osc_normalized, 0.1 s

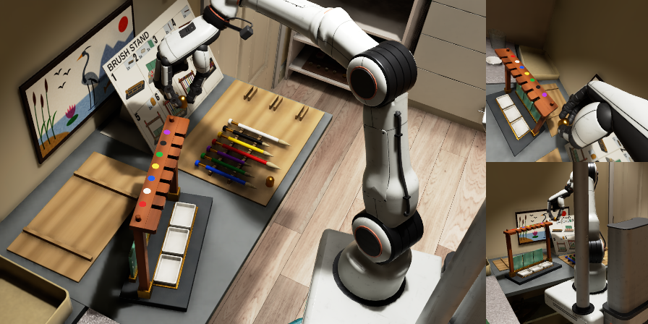R 582 -195 1219, -5 13 -99, 86 51 2, 11, tips 22 51 176, 34 83 178, 8 83 178, -14 61 79, -31 60 72. Base. Camera 221 838 2159, 13 -67 -73, -96 -26 7

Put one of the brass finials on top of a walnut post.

[-0.008, 0.077, 0.131, 0.021, 0.007, -0.025, 1.00, 0.000, 0.000, 0.000, 0.000, 0.000, 0.000, 0.000, 0.000, 0.000, 0.000, 0.000, 0.000, 0.000, 0.000, 0.000, 0.000, 0.000, 0.000]
